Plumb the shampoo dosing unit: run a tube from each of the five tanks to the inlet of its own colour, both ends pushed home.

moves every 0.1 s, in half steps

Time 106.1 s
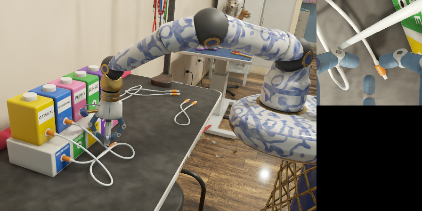C524 R464634473491600496483503599030t500477633i520512633m480512633e534532448

R506530513
R507542518501502502500
R506542516500502503500e493526501
R505538512e493524504
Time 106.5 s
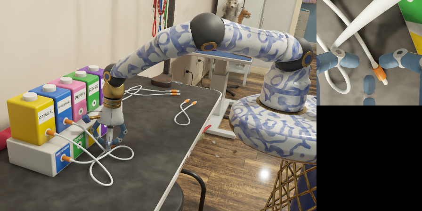C524 R465642476491599496485503599030t500477633i520512633m480512633e533537449

R502532509500502500500
R502526506t500501499
R503522503
R501512502
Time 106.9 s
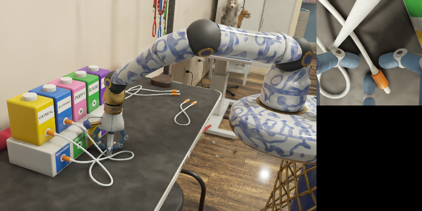C524 R465647478491599496486503599030t500477632i520512633m481511632e531540450

R500508500t500503500i498498500m502499501
Rt500505500i496497500m503498501
Ri496497500
Rt500504500i495498500m503499501
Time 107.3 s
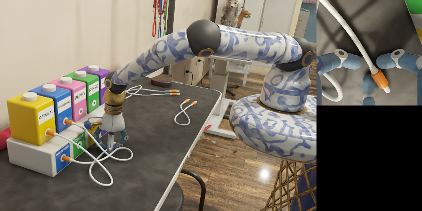C524 R466648478491600496486503599023t500481632i517509633m482509631e531540451

Rt500503500i495498500m503499502
Rt500504500i495498500
R497506497t500504500i496497500m503499502
Rt500504500i500500499m499501501
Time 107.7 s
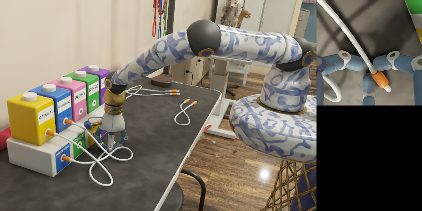C524 R466648478491600496486503599016t500485633i513507633m484509631e531540450

Rt500504500
Rt500504500i501501500
Rt500504500m498502502
Rt500504500
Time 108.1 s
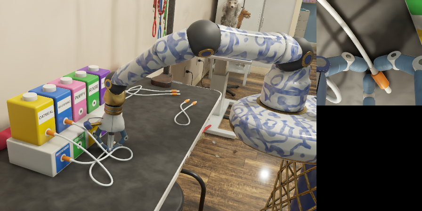C524 R466648478491600496486503599015t500489633i513508633m483510631e531540450

Rt500504500
Rt500504500
Rt500505500m498501502
hold
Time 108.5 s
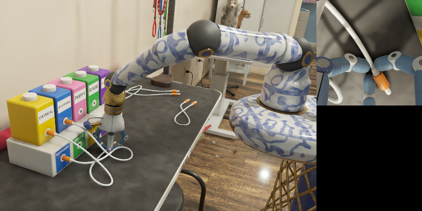C524 R466648478491600496485503599013t500493633i513509633m482511631e531540450

Rt500505500
Rt500504497i494495496m504497499
Rt500513490i483488486m516490490
Rt500519482i474483474m525485479
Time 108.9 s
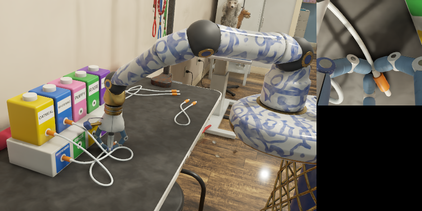C524 R466648478491600496486503599008t500496631i511509632m486508629e531540450

Rt500521481i473482471m524487478
Rm519490484
Ri474481473
R500504500m519490483
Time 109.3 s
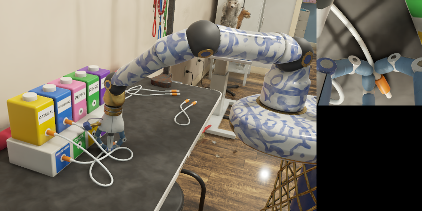C524 R465648478491599496485503599002t500498630i510510631m491504627e531541450

Rm519490482
Ri473480472
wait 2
R501506502
hold
R501504502
R501496502
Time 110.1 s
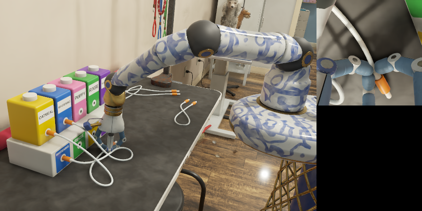C524 R465648478490599496485503599002t500498630i510510631m491504627e531540450

R501484502
R500470500t500520482m519490481
R500460500t500518486i476482477m516492485
R500460500t500514489i479484482m512494490
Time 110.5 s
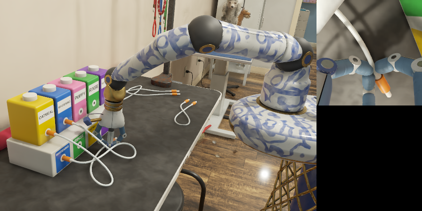C524 R465644478491599496485503599002t500498630i510511631m491504628e532537450

R499466498t500511492i483485487m509496493
R500480500t500510493i485486489m507497495
hold
R500498500t500511492i484487488
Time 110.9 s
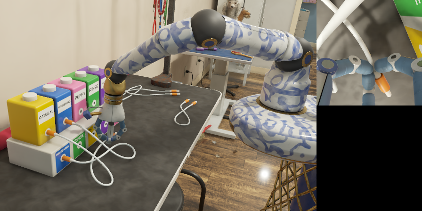C524 R465638478491599496486503599002t500497632i511510633m491504629e533534450

hold
hold
Ri484486487
Rm508496494
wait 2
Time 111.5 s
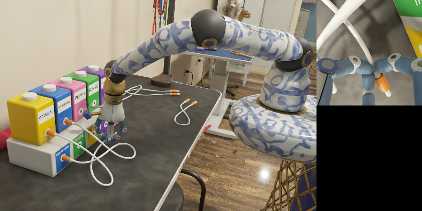C524 R465638478491599496486503599002t500498632i511510633m491504629e533534450

R501500502500490500500
R501500504502480499500
R501498504504470499500e498504501
R504500505504460499500
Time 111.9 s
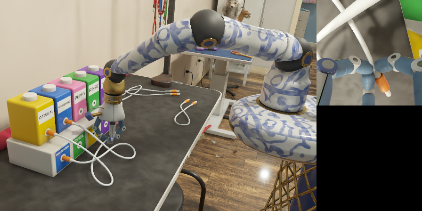C524 R466638478492600496469501595002t500498632i511510633m491504629e533534450

R504500505504452499500
R504498507504448499500t500514489i481485484m511495491
R505500506506448498500t500516486i478483480m513493488
R505500506506448498500t500518485i476482477m516492486e498502501
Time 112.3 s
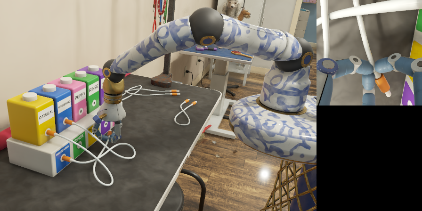C524 R467638480495600498436498577002t500498632i511511633m491504629e532533452

R502500506506446500500t500519482i474480473m518490482
R502502506506446500500t500521480i472479470m520489480
R501506507506448500500t500522479i471478468m521488478
R498508510507448502500t500520481i472479471m520489480
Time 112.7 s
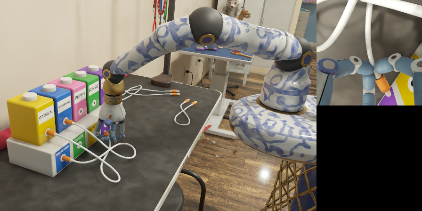C524 R467639481496600501411496546002t500499632i510511633m491505629e532533453

R495508510505448503500t500519483i474480474m518490483
R496508508505448503500t500516487i478482480m514492488
R496508508505448503500t500512490i482484485m510495492
R495508510505448506500t500511491i483485487m508496493e498496507
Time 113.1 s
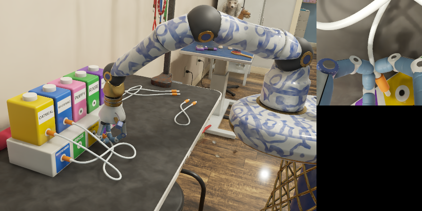C524 R466641483493600504401493508002t500498633i510511633m491504629e531532455

R496506508504454505500t500512491
R500506506503464503500
R500504506503476503500i483485486
R500502503501484502500m509496493
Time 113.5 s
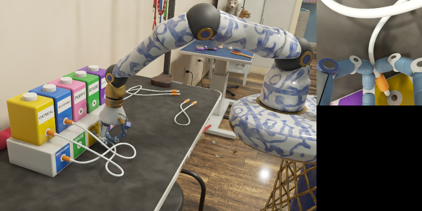C524 R466643485490599504402491484002t500498633i510511634m491504630e531531457

hold
hold
hold
R500492494
R502486490
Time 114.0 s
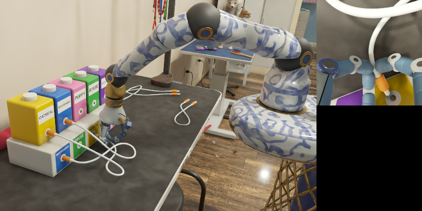C524 R466642484490599504402491482002t500498633i510511634m491504630e531530457

R504490492
hold
R500500500
hold
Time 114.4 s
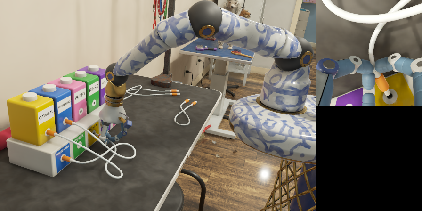C524 R466641483490599504402491482002t500498633i510511634m491504630e532529457

hold
R494500502
R488500505
R485498507
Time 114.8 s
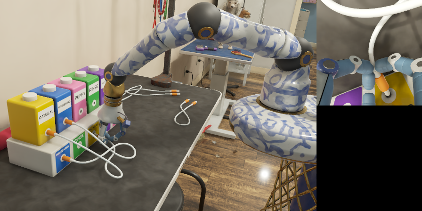C524 R465641483490599504402491482002t500498633i510511634m491504630e531530457

R487498506
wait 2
Rt500515487i480483482m512494490
Rt500517485i477482479m514493487
R497498503t500520481i474480473m518490482
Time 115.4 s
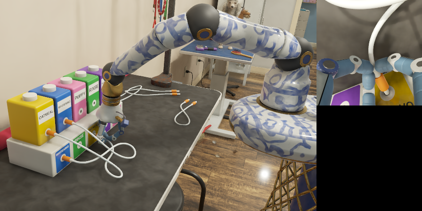C524 R463641484490599504402491482002t500498633i510511634m491504630e531531458

R495490504t500521479i472479469m520489479
R494482508501500502500t500523477i470478466m522488476
R494486508501500504500
R494492505502500509500
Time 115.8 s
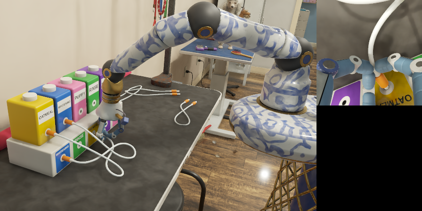C524 R463639485489599504402490482002t500498633i510511633m491504630e531530458

R494498502506500516500
R493500501509500523500
R491500502509500526500
R493500504509500526500
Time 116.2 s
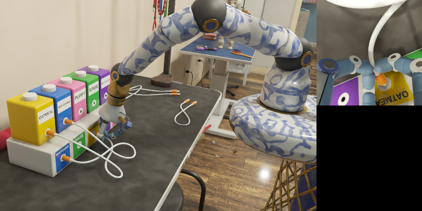C524 R462639485475596509405477480001t500498633i510511633m491504630e534525456

R490498506507502520500
R490500506503502510500
R485500507502500506500
R482500510
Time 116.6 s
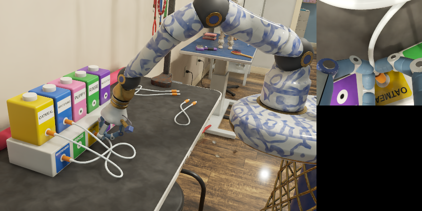C524 R461639485467594512407469480001t500498633i510511633m491504630e534522456

R478500511
R476500512
hold
hold
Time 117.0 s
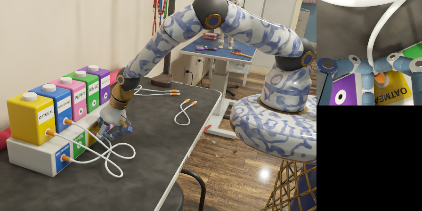C524 R460639485466593512407469479002t500497633i510509633m491503629e534523457

hold
R478498511
R473496512
R473498512m522490477
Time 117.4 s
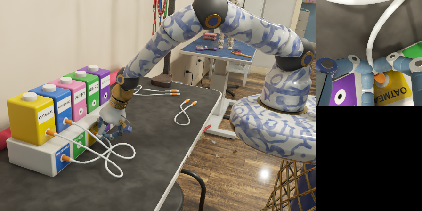C524 R460639486466593512407469479001t500496632i510509633m491502629e534524457

R477502509
R481504508m522490476
R482506510
R486504512
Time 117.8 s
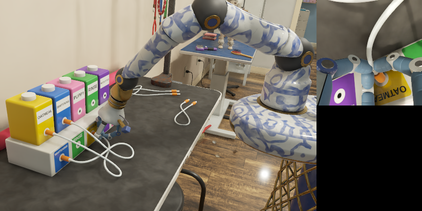C524 R458639486465593513407468480001t500497633i510509633m491503630e533524457

R489502512
R489500509
R490500506
R490500503
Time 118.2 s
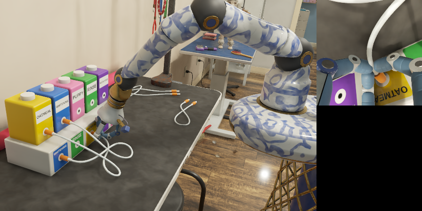C524 R458639487465593512407468480001t500497633i510509633m491503630e533524457

hold
hold
hold
hold
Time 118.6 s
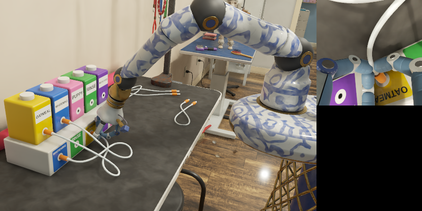C524 R457639487466593512407468480001t500497633i510510633m491503630e533525457

hold
R498500501t500524478i471480467
R500500500t500516485i477483476m516492484e502504490
R502500499t500499495i492492491m504499496e502504490
Rt500486500i504499498m494505502e502500496
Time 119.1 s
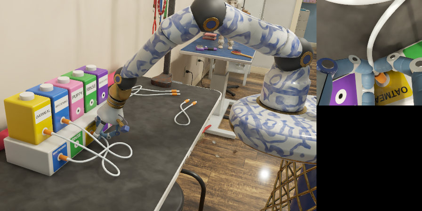C524 R458639487466593512407468480002t500496632i510509633m491503630e533525456

R504500499t500485500i506500499m493506503
R509498498t500486501i506501501m492507504
R507500496t500495501i505500501
R507498496i501500501m498502501
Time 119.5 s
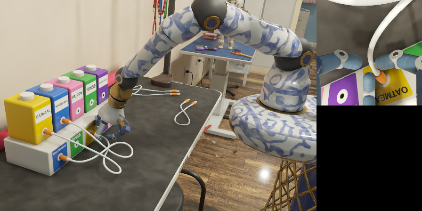C524 R458639487466593512407468480021t500481632i516509632m485508632e534524456

R506480498499504498500t500502500
R504458499500510497500i499500500m501500500
R502432499500516497500
R500412500500518497500
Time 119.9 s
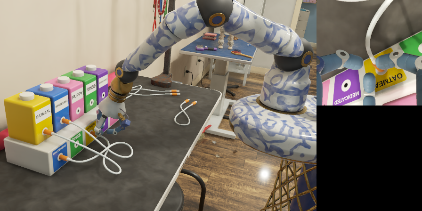C524 R459633486467593514406469484021t500482633i516509633m484509633e537520452

R504398502500518497500
R513400502500516497500t500497500i502501500m497501500e538460471
R538432520500512497500t500495500i504502500m496502500
R562468545500510497500m496502500
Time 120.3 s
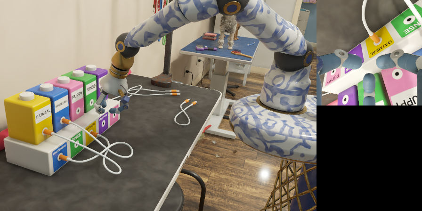C524 R463611487470594517405470497025t500479633i518510633m482510633e545511447

R571490571499522496500
R567498585498536494500i501501500
R562502589498544494500
R562502595498548494500e490506513
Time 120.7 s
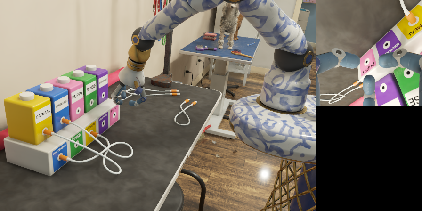C524 R478610504477595521406473520030t500477633i520511633m480511633e546505452

R560500593496546495500e486508517
R560500593496546495500
R562500595496546495500
R563502593495546494500
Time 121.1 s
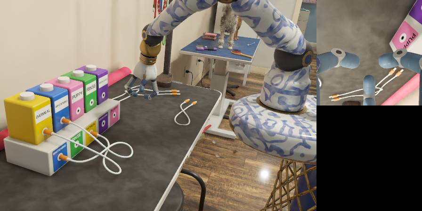C524 R491610524487596524417476551030t500477633i520512633m480511633e543506457

R562500595496546495500
R559500592496544495500
R560500593495544497500e476518549
R562500595496546498500
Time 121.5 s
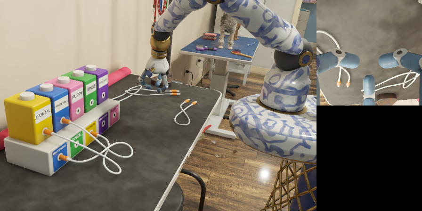C524 R505611544498597522439481577030t500477633i520512633m480511633e538508468

R560498593494546500500
R560498593494546500500
R562500595494546500500
R560500593494544500500e485528578
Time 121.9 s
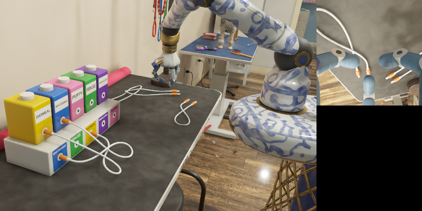C524 R519610564505598518469485594030t500477633i520512633m480511633e535512484

R560500593496544501500
R560506593496544501500
R552526580496538501500
R539548559498528501500
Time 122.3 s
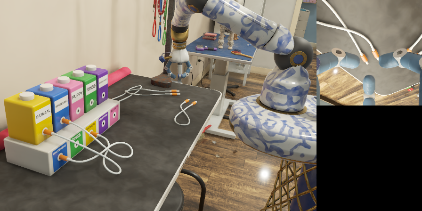C524 R530612581508599512496488599030t500477633i520512633m480512633e534519502

R523566533500516500500
R509574514500508500500e489548527
R503578503e489548517
R500572500501500502500e492540515
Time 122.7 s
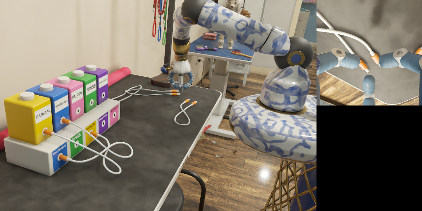C524 R535628588510599510508489599030t500477633i520512633m480512633e532529510

R499552498e495528510
R499532498
R500516500
hold
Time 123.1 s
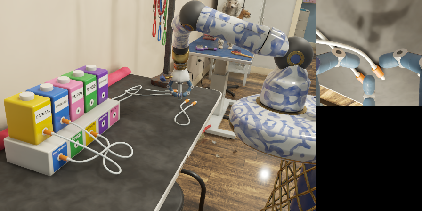C524 R535637588509599510507489599030t500477633i520512633m480512633e531534511

R500500500
hold
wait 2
R510508505
R520520512500498500500
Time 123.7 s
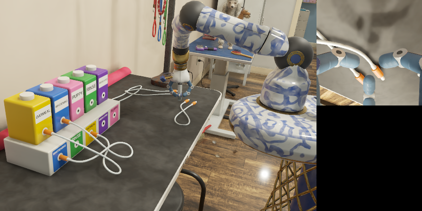C524 R535637588509599511507489599030t500477633i520512633m480512633e531534512

R526530515
R526532515500498500500
R520530512
R512524508501498502500
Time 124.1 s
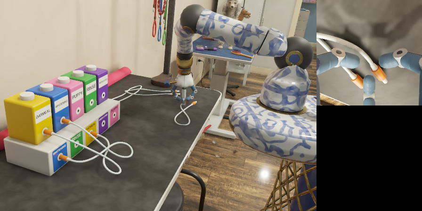C524 R540644591509599510506489599030t500477633i520512633m480512633e533537517

R507522505
R503518503
R501510502
hold
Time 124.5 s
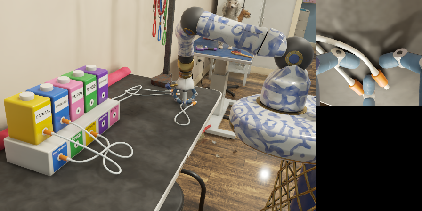C524 R541647591509599511505489599030t500477632i520512633m480511633e533539519

Rt500504501i496497500m504498500
R500506503
Rt500504501i496497500m504497500
Rt500503501i496498500m505497500
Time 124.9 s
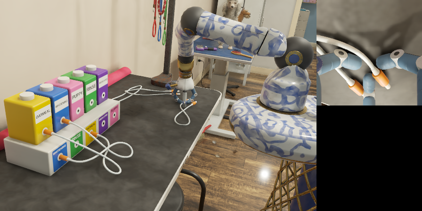C524 R541647592508599511505489599023t500480631i517509632m483509633e533539519

Ri496498500
R501506502t500503501i496498500m505498500
Rt500503501i496498500m501500500
Rt500503501i500501500
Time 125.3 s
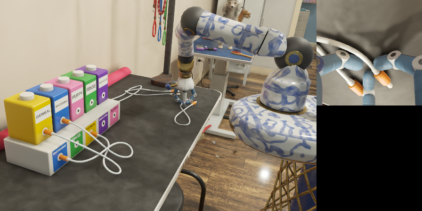C524 R541647591508599511505489599016t500483632i513507633m487507633e533539519

Rt500503501i501501500
Rt500504501
hold
Rt500503501
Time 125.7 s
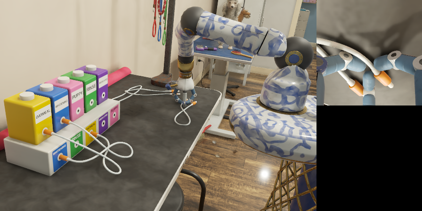C524 R541647591508599511505489599014t500487631i514508632m486508633e533539519

Rt500503501
Rt500503501
Rt500503501
Rt500503501
